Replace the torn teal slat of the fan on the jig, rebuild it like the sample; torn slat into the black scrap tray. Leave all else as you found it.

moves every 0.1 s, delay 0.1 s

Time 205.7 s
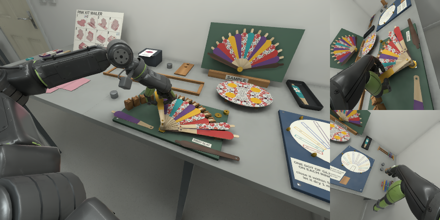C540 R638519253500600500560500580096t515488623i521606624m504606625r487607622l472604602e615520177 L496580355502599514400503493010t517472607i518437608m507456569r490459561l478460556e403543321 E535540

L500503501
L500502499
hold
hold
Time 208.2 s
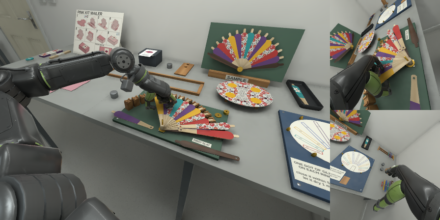C540 R638519253500600500560500580096t515488623i521606624m504606625r487607622l472604602e615520177 L496585356502600505400503492021t516478607i517428607m507456571r490459563l478460557e404544321 E535540

Li500502500r500500502l500500501
Ll500500501
Li500502500
hold
L500498500
L500490499500501500500
L503482498500504500500e504490502
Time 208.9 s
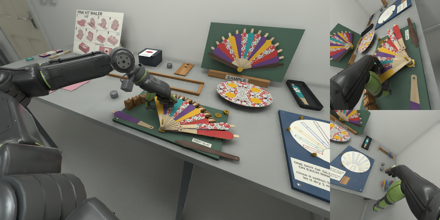C540 R638519253500600500560500580096t515488623i521606624m504606625r487607622l472604602e615520177 L496585356502600505400503492021t517478607i517428607m507456574r490460566l479461559e404544321 E535540

L514482492500517501500
L526487486499531502500
L533494483499539502500
L535498483499542502500
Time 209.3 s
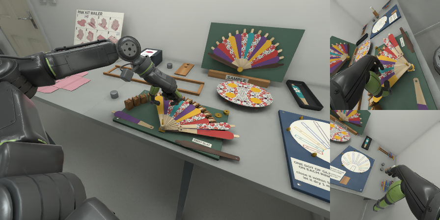C540 R638519253500600500560500580096t515488623i521606624m504606625r487607622l472604602e615520177 L504578351502600504403501524021t517478607i517428607m507456574r490460566l479461559e416535329 E535540

L535500482498543502500e555486525
L534500481498543501500e559489522
L534499481498543500500e561493517
L534500481498542500500
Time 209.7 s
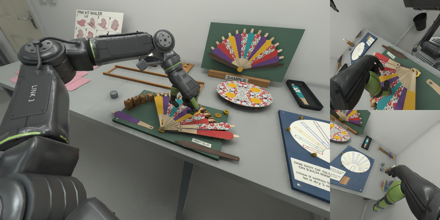C540 R638519253500600500560500580096t515488623i521606624m504606625r487607622l472604602e615520177 L517579344501600501431500573021t517478607i517428607m507456574r490460566l479461559e434531336 E535540

L533502482499541500500
L530504483499538499500
L519509488499526499500e541505500
L508513494499513500500e521504499
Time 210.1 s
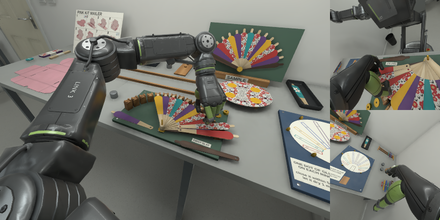C540 R638520253499600500560501580096t515488623i521606624m504606625r487607622l472604602e614520177 L532580335501600497491503600021t517478607i517428607m507456574r490460566l479461559e465533339 E535540

L502511498500505500500
hold
L499501500
hold
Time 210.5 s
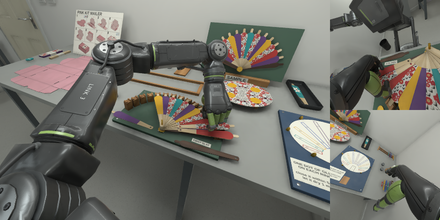C540 R638519253500600500560500580096t515488623i521606624m504606625r487607622l472604602e614520177 L534584334500600497499503600021t517478607i517428607m507456574r490460566l479461559e467534339 E535540

hold
hold
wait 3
L498499500
hold
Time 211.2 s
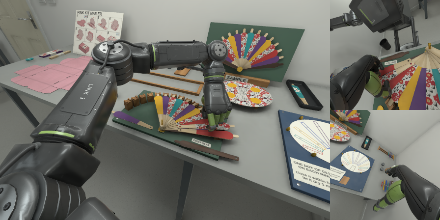C540 R638519253499600500560500580096t515488623i521606624m504606625r487607622l472604602e614520177 L534584335500600497499503600021t517478607i517428607m507456574r490460566l479461559e467534339 E535540

hold
hold
L498505499500502500500
L498510499500503500500
L498511499
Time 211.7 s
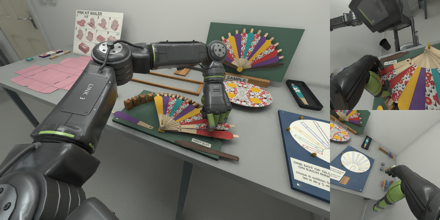C540 R638519253499600500560500580096t515488623i521606624m504606625r487607622l472604602e614520177 L533586334500600497500503600021t517478607i517428607m507456574r490460566l479461559e468535339 E535540

L499508500
L499504500
hold
hold
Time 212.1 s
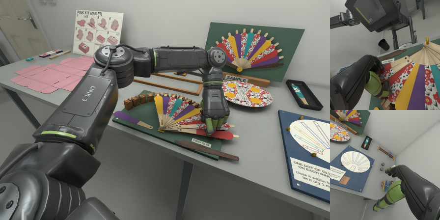C540 R638519253499600500560500580096t515488623i521606624m504606625r487607622l472604602e614520177 L533589334500600497501503600021t517478607i517428607m507456574r490460566l479461559e468536340 E535540

Lt501496500i501505500
hold
hold
Lt500497500i500505500
hold
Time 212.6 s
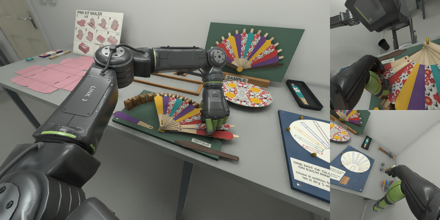C540 R638519253499600500560500580096t515488623i521606624m504606625r487607622l472604602e614520177 L533589334500600497501503600015t517475606i518433607m507456574r490460566l479461559e468536340 E535540

Lt500498500i500505500
Lt500498500i500505500
Li500502500
Li500502499r500500499l500500499
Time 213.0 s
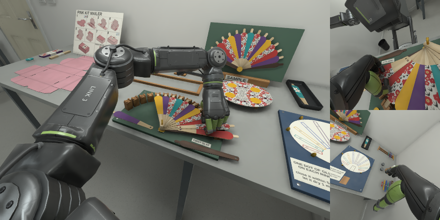C540 R638519253499600500560500580096t515488623i521606624m504606625r487607622l472604602e614520177 L533589334500600497501503600011t517473607i518438608m507456574r490460566l479461559e468536340 E535540

Lt500499499m500500498r500500498l500500498
Lm500500497r500500497l501500497
hold
hold
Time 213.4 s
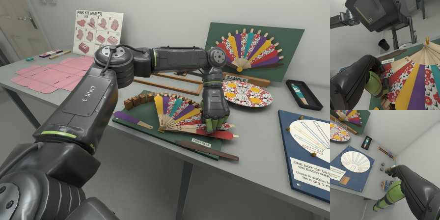C540 R638519253499600500560500580096t515488623i521606624m504606625r487607622l472604602e614520177 L533589334500600497501503600011t517472606i518437607m507456572r490460564l478461558e468536340 E535540

L498496500m500500498r500499498l500499499
L498492500
L499488500
L499486500
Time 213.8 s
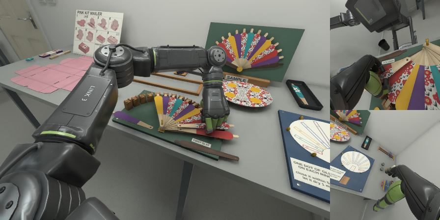C540 R638519253499600500560501580096t515488623i521606624m504606625r487607622l472604602e614520177 L533587334500600497501503600011t517472606i518437607m507456569r490459562l479460556e467535339 E535540

L499485499e501491498
L499486499
L499491500
L498496500
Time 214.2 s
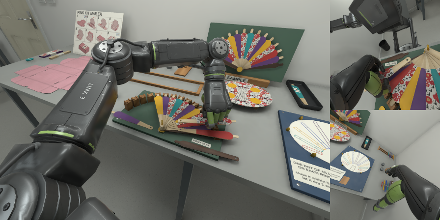C540 R638520253499600500560500580096t515488623i521606624m504606625r487607622l472604602e614520177 L533582334500600497501503600011t517472606i518437607m507456569r490459562l479460556e468533339 E535540

hold
hold
L493493502500493500500
L486486506501484500500
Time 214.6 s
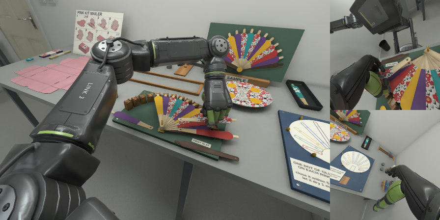C540 R638520253499600500560501580096t515488623i521606624m504606625r487607622l472604602e614520177 L533581334500600497500503600011t517472606i518437607m507456569r490459562l479460556e466532339 E535540

L478484510503474500500e459491499
L471486513504466500500e446489495
L467491514503461500500e439494491
L467495515503459499500e438499487
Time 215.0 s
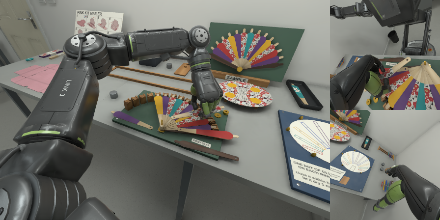C540 R638519253499600500560501580096t515488623i521606624m504606625r487607622l472604602e614520177 L525575339500600501465499594011t517472606i518437607m507456569r490459562l479460556e450529338 E535540

L467498515504458499500
L466499514504458498500
L466500514504458497500
L466499514504459497500
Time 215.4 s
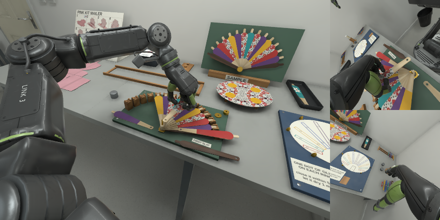C540 R638519253499600500560501580096t515488623i521606624m504606625r487607622l472604602e615520177 L509575347500600507412496548011t517472606i518437607m507456569r490459562l479460556e418532329 E535540

L467499514504460497500
L470499513504462496500
L476499510503470497500
L483499507502479498500
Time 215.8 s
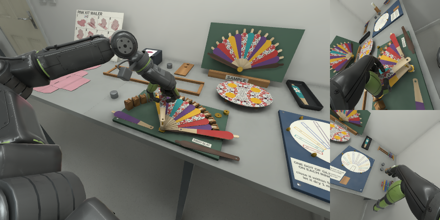C540 R638519253499600500560500580096t515488623i521606624m504606625r487607622l472604602e615520177 L496575353500599513400501491011t517472606i518437607m507456569r490459562l479460556e403542320 E535540

L491499505501488499500
L496499502500494499500
L499500500500498500500
hold
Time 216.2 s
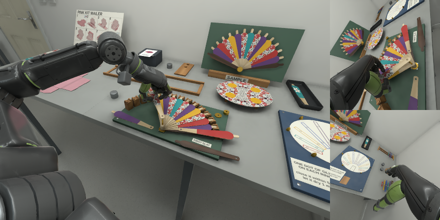C540 R638519253500600500560500580096t515488623i521606624m504606625r487607622l472604602e615520177 L492574355500599514403503475011t517472606i518437607m507456569r490459562l479460556e400544318 E535540

hold
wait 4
L501499500
hold
hold
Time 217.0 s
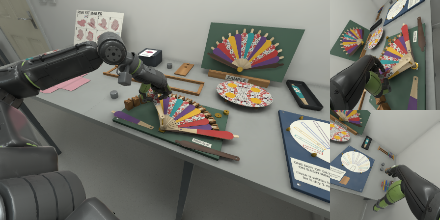C540 R638519253500600500560500580096t515488623i521606624m504606625r487607622l472604602e615520177 L492575355499599514403503475011t517472606i518437607m507456569r490459562l479460556e401544318 E535540

hold
L499503499501500500500
L498507499
L500508500
L502507501
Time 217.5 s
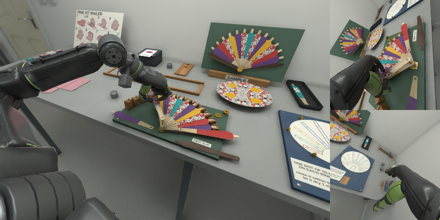C540 R638519253500600500560500580096t515488623i521606624m504606625r487607622l472604602e615520177 L492577355499599515403503475011t517472606i518437607m507456569r490459562l479460556e400545318 E535540

L502506501
L500504500
L499503498
L500503497
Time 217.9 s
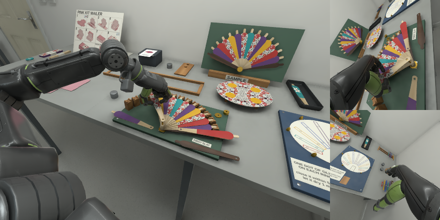C540 R638519253500600500560500580096t515488623i521606624m504606625r487607622l472604602e615520177 L492579355499599515403503475011t517472606i518437607m507456569r490459562l479460556e400545318 E535540

L500503499
L499503502
L499503501
hold
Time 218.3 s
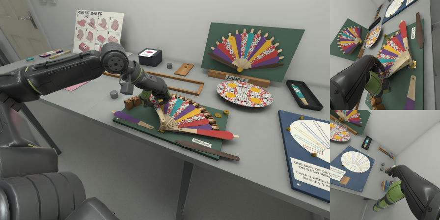C540 R638519253500600500560500580096t515488623i521606624m504606625r487607622l472604602e615520177 L492581355499599515403503476011t517472606i518437607m507456569r490459562l479460556e400546318 E535540

L500500499
hold
hold
L500498501
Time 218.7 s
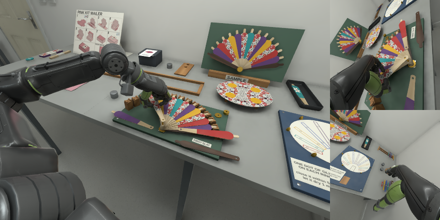C540 R638519253500600500560500580096t515488623i521606624m504606625r487607622l472604602e615520177 L492581355499599515403503475011t517472606i518437607m507456569r490459562l479460556e400546318 E535540

L500496502
hold
L500499500
L500500498
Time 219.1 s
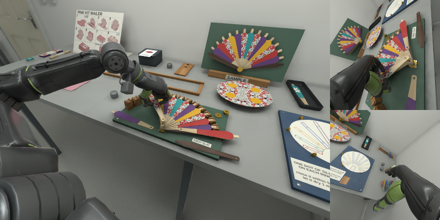C540 R638519253500600500560500580096t515488623i521606624m504606625r487607622l472604602e615520177 L492581355499599515403503475011t517472606i518437607m507456569r490459562l479460556e400546318 E535540

L501501496
hold
L500501499
L499501501
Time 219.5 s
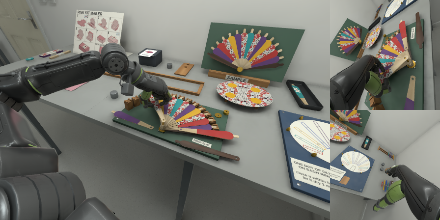C540 R638519253500600500560500580096t515488623i521606624m504606625r487607622l472604602e615520177 L493581355499599515403503475011t517472606i518437607m507456569r490459562l479460556e400546318 E535540

L499501503
L499500502
L500499499
hold
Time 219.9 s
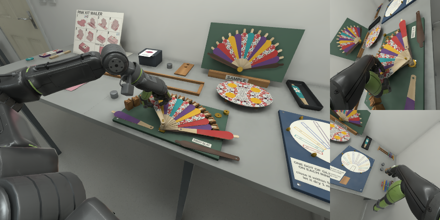C540 R638519253500600500560500580096t515488623i521606624m504606625r487607622l472604602e615520177 L492582355499599515403503475011t517472606i518437607m507456569r490459562l479460556e400546318 E535540

hold
hold
L499502500498500499500
L499505501495499499500
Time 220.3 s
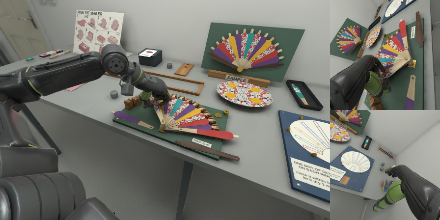C540 R638519253500600500560500580096t515488623i521606624m504606625r487607622l472604602e615520177 L492582355500599514403503475011t517472606i518437607m507456569r490459562l479460556e400546318 E535540

L501505501495501499500
L502503501497503499500
L500502500498500499500
L497501499498496499500
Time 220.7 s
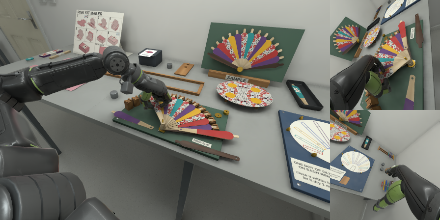C540 R638519253500600500560500580096t515488623i521606624m504606625r487607622l472604602e615520177 L493584355501600509403503477011t517472606i518437607m507456569r490459562l479460556e400546318 E535540

L499500499498499499500
L502500500498503500500
L501501500499501500500
L498502499499498500500
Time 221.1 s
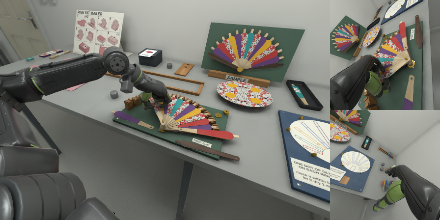C540 R638519253500600500560500580096t515488623i521606624m504606625r487607622l472604602e615520177 L493584355502600506403503476011t517472606i518437607m507456569r490459562l479460556e400546318 E535540

L498502499501498500500
L500502500503500501500
Li500501500
Lt500501500i500499500
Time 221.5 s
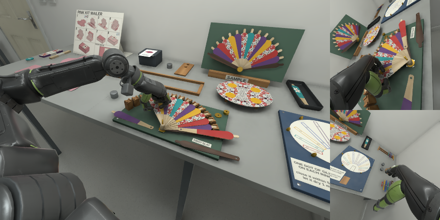C540 R638519253500600500560500580096t515488623i521606624m504606625r487607622l472604602e615520177 L492585355501600508403503475011t517473606i518437607m507456569r490459562l479460556e400547318 E535540

Lt500504500i500496500
Lt499506500i499494500
Li498490500m500500502r500500502l500500502
Li499490501m500500504l500501502
